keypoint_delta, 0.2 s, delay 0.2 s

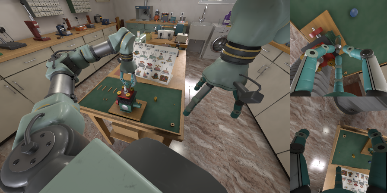R 201 242 214, 0 100 0, -84 0 55, 142, tips 0 -82 147, 71 41 147, -71 41 147. L -90 359 485, 0 100 0, 31 0 95, 23, tips 0 20 147, 17 -10 146, -17 -10 147. Base. Head 33 44. Camera 534, 0 70 71, 100 0 0

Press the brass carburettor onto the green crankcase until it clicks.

R500500500 L546482508504504493476496479t500506500i506497500m495497500 B500500500
